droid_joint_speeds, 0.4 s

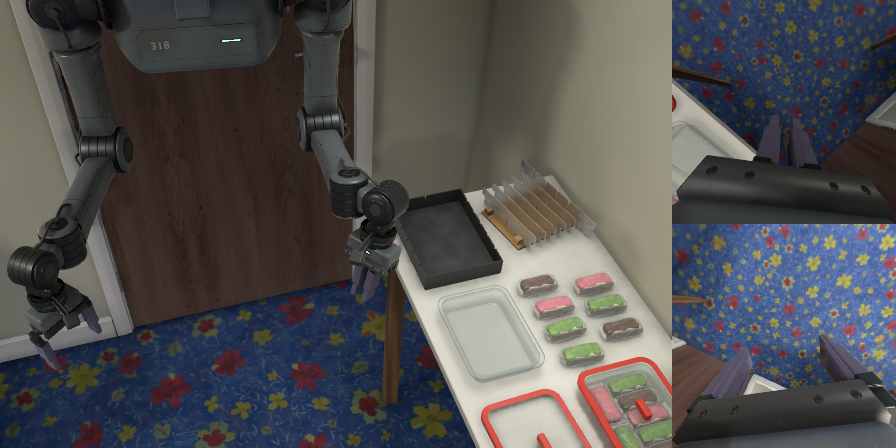R joints 2 -5 11 98 20 -97 102, 441 -296 150, 7 11 -99, 73 -68 -2, 94. L joints -2 -3 5 110 46 -104 86, 417 274 200, 16 -21 -96, -71 -70 4, 16. Torso joints 628. Base. Camera 1463 115 1429, -71 7 -70, 11 99 -1

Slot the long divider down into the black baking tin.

[0.00, 0.00, 0.00, 0.00, 0.00, 0.00, 0.00, 0.00, -0.18, -0.20, 0.56, 0.19, 0.12, 0.09, -0.37, 0.83, 0.000, 0.000, 0.000, 0.000]
